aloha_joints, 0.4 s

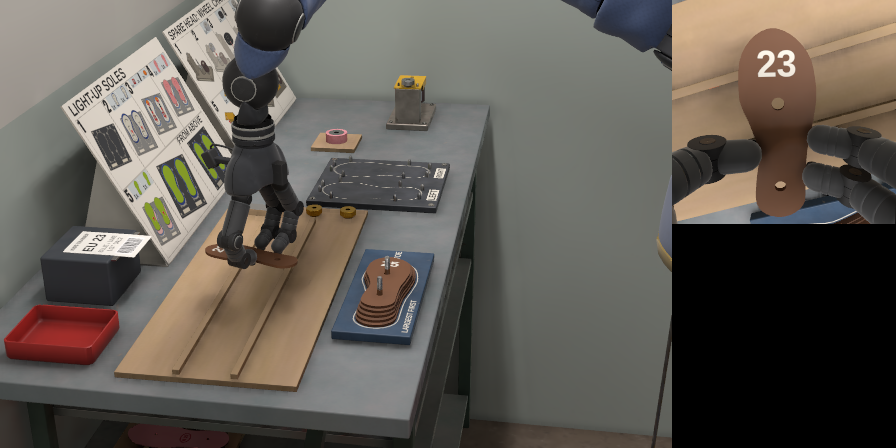R joints 119 32 -122 105 -69 19 -71, 767 -180 86, 0 0 -100, -64 -77 0, 31, tips 0 -28 159, 15 26 160, -15 25 160. Torso joints 597. Camera 870 1295 789, -13 -90 -41, -99 16 -3
[2.081, 0.559, -2.133, 1.828, -1.198, 0.336, -1.239, 0.20, 0.000, -0.028, 0.159, 0.015, 0.026, 0.160, -0.015, 0.025, 0.160, 0.597]

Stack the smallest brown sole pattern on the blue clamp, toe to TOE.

[2.088, 0.600, -2.069, 1.953, -1.242, 0.317, -0.707, 0.11, 0.000, -0.023, 0.157, 0.015, 0.021, 0.158, -0.015, 0.021, 0.159, 0.596]
